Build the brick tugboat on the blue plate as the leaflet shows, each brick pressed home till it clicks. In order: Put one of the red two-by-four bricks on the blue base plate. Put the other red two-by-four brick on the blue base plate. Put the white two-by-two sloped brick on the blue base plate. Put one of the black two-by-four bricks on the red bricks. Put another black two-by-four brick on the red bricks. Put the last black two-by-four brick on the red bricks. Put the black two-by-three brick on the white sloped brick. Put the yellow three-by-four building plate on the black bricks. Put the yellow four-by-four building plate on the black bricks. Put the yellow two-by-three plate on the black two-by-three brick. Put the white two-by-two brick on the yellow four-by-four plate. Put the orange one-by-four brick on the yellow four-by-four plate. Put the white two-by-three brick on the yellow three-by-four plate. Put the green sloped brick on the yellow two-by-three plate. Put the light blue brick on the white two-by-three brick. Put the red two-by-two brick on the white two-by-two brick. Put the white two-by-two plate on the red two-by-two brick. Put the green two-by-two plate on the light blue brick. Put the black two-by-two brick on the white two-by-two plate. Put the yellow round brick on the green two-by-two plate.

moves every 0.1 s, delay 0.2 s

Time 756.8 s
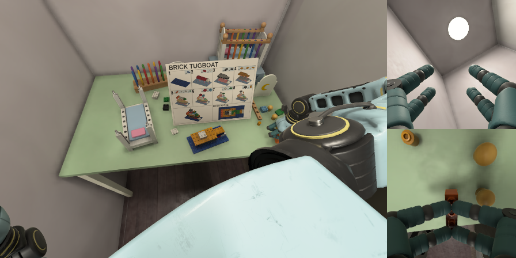C557 R605651338500600500600500496000t519492609i519508609m481508609r481493609e614534294 L427539252515405527581527552046t519531631i519469631m481469631r481531631e462610178 E466557

R476481498500497500500
R459483497500495500500t500510492i500485487m500486487r500514488
R439487496500493500500i500484486m500485486r500514487
R426488496500491500500t500510491
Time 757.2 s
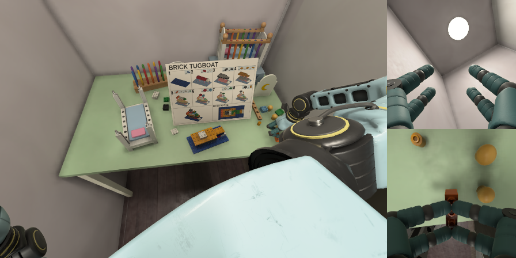C557 R603647338500600500600500497000t519492609i519508609m481508609r481493609e614532292 L427539252515405527581527552046t519531631i519468631m481469631r481531631e462610178 E466557

R418488496500490500500t500510492i500485487m500486487r500514488
R415488495500490501500
R414488495500489501500t500511491i500483485m500484485r500515486
R414489495500489501500i500484485m500485486r500514487
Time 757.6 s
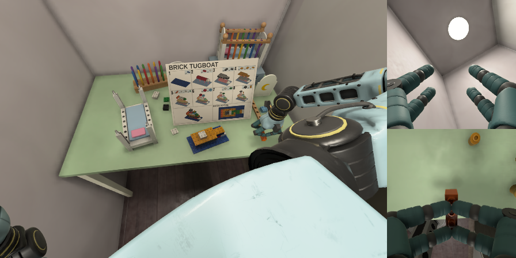C557 R581642336501600500600499506000t519492609i519508609m481508609r481493609e613532295 L427539252515405527581527552046t519531631i519468631m481469631r481531631e462610178 E466557

R415489495501489501500t500510492i500485486r500514488
R415489495501490501500m500486487
R415488495500490501500
R416488495500490500500e457546544
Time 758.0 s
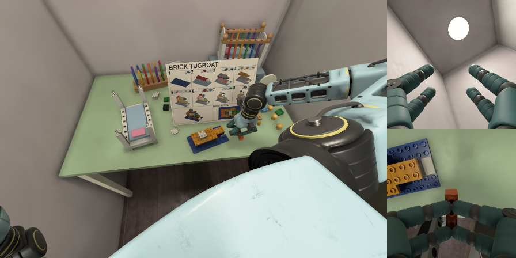C557 R553638335500600500598500519000t519492609i519508609m481508609r481493609e610542305 L427539252515405527581527552046t519531631i519468631m481469631r481531631e462610178 E466557

R420490495500490500500
R426492496500491500500
R439497496500492501500
R452502496500494501500
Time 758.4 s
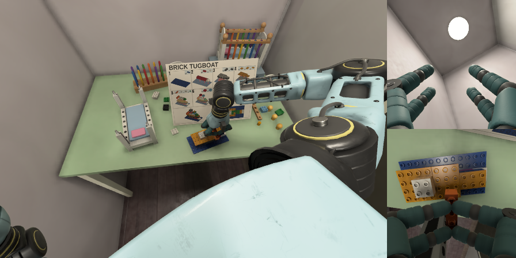C557 R526635334500600500596500529000t519492609i519508609m481508609r481493609e597557319 L427539252515405527581527552046t519531631i519468631m481469631r481531631e463610178 E466557

R470511497i500484485m500485485r500514487
R483517498i500485486m500485486r500514488
R494516499i500484485r500514487
Ri500485486r500513488
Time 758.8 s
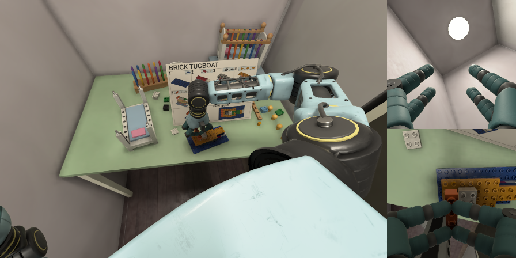C557 R509635333500600500593500537000t519492609i519508609m481508609r481493609e583566327 L427540252514405527581527552046t519531631i519468631m481469631r481531631e463610178 E466557

hold
hold
R500501500501499500500
hold
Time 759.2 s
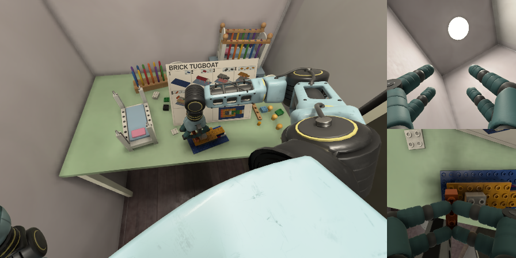C557 R507639333500600500593500537000t519492609i519508609m481508609r481493609e581568327 L427540252515405527581527552046t519531631i519468631m481469631r481531631e463610178 E466557

hold
R500501499500500500500
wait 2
R501501499
hold
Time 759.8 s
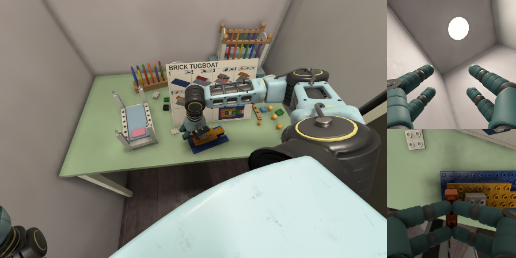C557 R507639333500600500593500538000t519492609i519508609m481508609r481493609e581568327 L427540252515405527581527552046t519531631i519468631m481469631r481531631e463610178 E466557

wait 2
R500508499
R500515499500500499500
R500518499
R500517499
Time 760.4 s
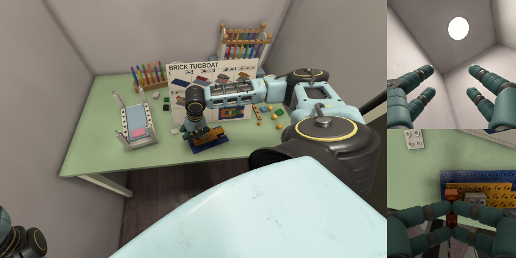C557 R507640333500600500593500538000t519492609i519508609m481508609r481493609e582568327 L427540252515405527581527552046t519531631i519468631m481469631r481531631e463610178 E466557

R500512499
hold
R500504500
R499502501
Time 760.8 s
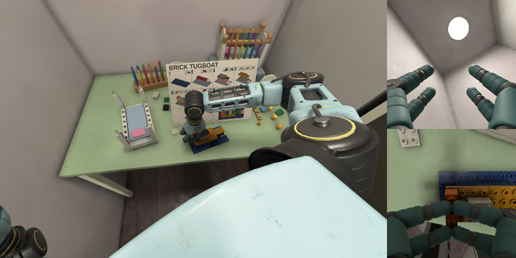C557 R507645333501600500593499538000t519492609i519508609m481508609r481493609e580571327 L427540252515405527581527552046t519531631i519468631m481469631r481531631e463610177 E466557

R500502501
R501501500
R502501499
R502501498
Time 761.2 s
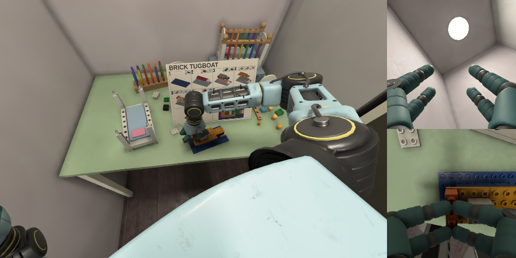C557 R507645333501600500593499538000t519492609i519508609m481508609r481493609e580571327 L427540252515405527581527552046t519531631i519469631m481469631r481531631e463610178 E466557

R501501497
R499501497
R498502498
R497502500
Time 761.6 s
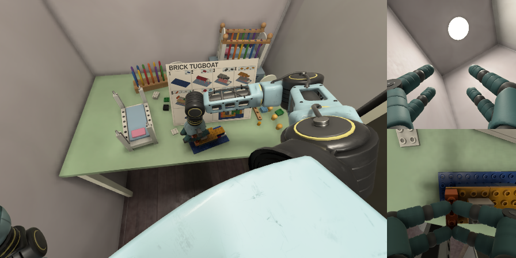C557 R507645333501600500593499538000t519492609i519508609m481508609r481493609e580571327 L427540252515405527581527552046t519531631i519469631m481469631r481531631e463610178 E466557

hold
R499502502t500511492i500483484m500484484r500515486
R501502501t500512490i500482482m500482482r500517484
Rt500513489i500480480m500481480r500518482
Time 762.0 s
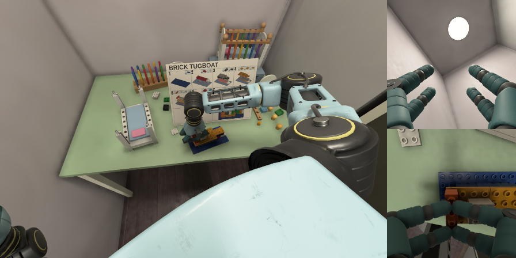C557 R507645333501600500593499538000t519492609i519508609m481508609r481493609e580571327 L427540252515405527581527552046t519531631i519468631m481469631r481531631e463610178 E466557

R502504500
R502506500i500480479
R502508499
R501509500
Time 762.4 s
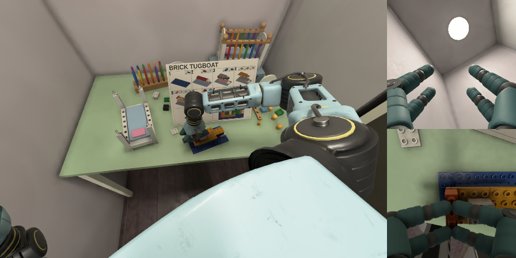C557 R507645333501600500593499538000t519492609i519508609m481508609r481493608e580571327 L427540252515405527581527552046t519531631i519469631m481469631r481531631e463610178 E466557

R502508500
R503507500
R502508500
R501508499
R500508499
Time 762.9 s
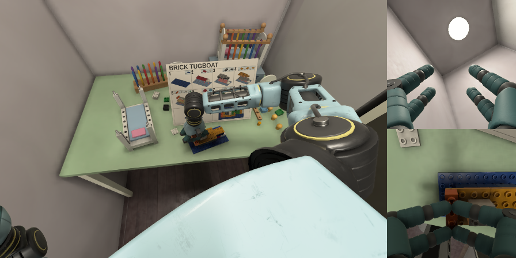C557 R507646333501600500593499538000t519492609i519508609m481508609r481493608e580571327 L427540252515405527581527552046t519531631i519468631m481469631r481531631e463610178 E466557

R499508499t500513488i500480480m500481481
R501507499
R502506500
R502504500
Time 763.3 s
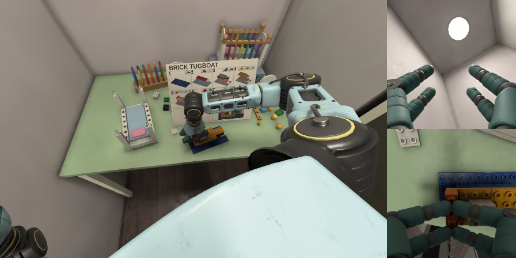C557 R506646333501600500593499537000t519492609i519508609m481508609r481493608e579572327 L427540252515405527581527552046t519531631i519468631m481469631r481531631e463610178 E466557

R502502500
R502501500
hold
hold
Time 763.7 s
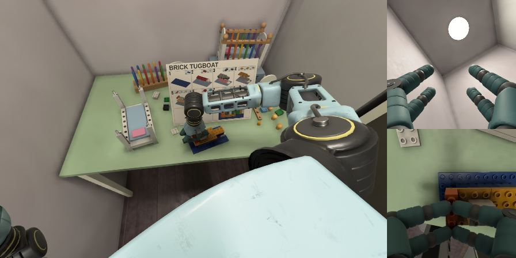C557 R507646333501600500593499538000t519492609i519508609m481508609r481493608e580572327 L427540252515405527581527552046t519531631i519468631m481469631r481531631e463610178 E466557

hold
Rt500511490i500483485m500484485r500516486
Rt500510492i500485487m500486488r500514488
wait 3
Rt500505496i500492494m500492494r500507494
Rt500500499i500500499m500500501r500501500
R500500500t500498500i500502500m500502500r500498500
Rt500495500i500505500m500505500r500495500
hold
Ri500503500
hold
